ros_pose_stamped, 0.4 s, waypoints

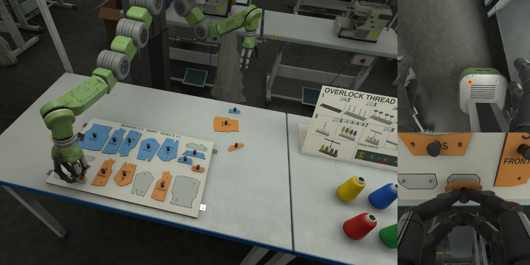R 254 -858 59, 10 -25 -96, 93 37 0, 6, tips 18 -10 147, 18 12 147, -18 4 145, -18 -7 146. L 467 194 85, 18 0 -98, 0 -100 0, 126, tips 18 74 147, 18 -74 147, -18 -74 147, -18 74 147. Base. Camera 833 -1021 826, -31 58 -75, 85 53 6
right_pose: {position: {x: 0.2541, y: -0.8583, z: 0.0585}, orientation: {x: 0.557, y: 0.819, z: -0.074, w: 0.112}}
right_gripper: {position: 0.0061}
right_thumb: {thumb_x: 0.0184, thumb_y: -0.0104, thumb_z: 0.1467}
right_index: {index_x: 0.0184, index_y: 0.0117, index_z: 0.1472}
right_middle: {middle_x: -0.0184, middle_y: 0.0040, middle_z: 0.1454}
right_ring: {ring_x: -0.0184, ring_y: -0.0066, ring_z: 0.1455}
left_pose: {position: {x: 0.4672, y: 0.1943, z: 0.0850}, orientation: {x: 0.996, y: -0.002, z: 0.089, w: 0.002}}
left_gripper: {position: 0.1261}
left_thumb: {thumb_x: 0.0184, thumb_y: 0.0740, thumb_z: 0.1466}
left_index: {index_x: 0.0184, index_y: -0.0741, index_z: 0.1465}
left_middle: {middle_x: -0.0184, middle_y: -0.0741, middle_z: 0.1465}
left_ring: {ring_x: -0.0184, ring_y: 0.0741, ring_z: 0.1465}
base: {forward: 0.0000, left: 0.0000, turn_left: 0.000}

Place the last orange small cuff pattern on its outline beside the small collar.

right_pose: {position: {x: 0.2540, y: -0.8602, z: 0.0498}, orientation: {x: 0.566, y: 0.813, z: -0.079, w: 0.111}}
right_gripper: {position: 0.0000}
right_thumb: {thumb_x: 0.0184, thumb_y: -0.0029, thumb_z: 0.1433}
right_index: {index_x: 0.0184, index_y: -0.0008, index_z: 0.1417}
right_middle: {middle_x: -0.0184, middle_y: -0.0040, middle_z: 0.1419}
right_ring: {ring_x: -0.0184, ring_y: 0.0014, ring_z: 0.1420}
left_pose: {position: {x: 0.4667, y: 0.1948, z: 0.0852}, orientation: {x: 0.996, y: -0.002, z: 0.085, w: -0.002}}
base: {forward: -0.0002, left: -0.0001, turn_left: 0.000}
